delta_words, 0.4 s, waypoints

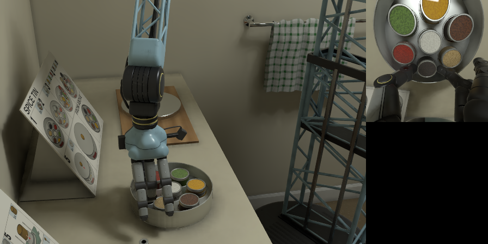R -79 656 870, 1 100 -4, 27 -5 -96, 47, tips 0 -36 176, 30 113 166, 0 35 179, -30 114 166. Camera 711, 1 47 88, 100 -2 0

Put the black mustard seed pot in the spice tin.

R up 21 open 5t500496500i500500500m500502500r500500500
